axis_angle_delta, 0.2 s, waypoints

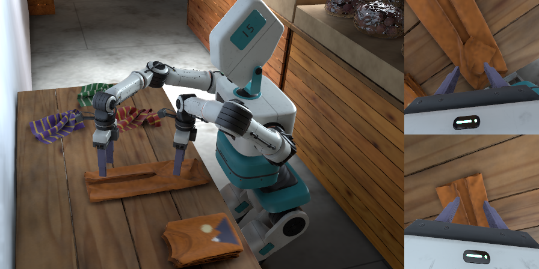R 577 -21 864, 3 1 -100, -43 -90 -2, 73. L 328 42 872, 7 -6 -100, -43 -90 2, 74. Base. Camera 729 1347 1864, -29 -79 -53, -95 31 6

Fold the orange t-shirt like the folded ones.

right position: 0.3 -2.6 0.5; rotation: 0.17 0.33 -0.93 15.3; gripper: 6.4
left position: 6.5 3.4 0.8; rotation: -0.11 -0.25 -0.96 14.8; gripper: 6.5
base: 0.0 0.0 0.0
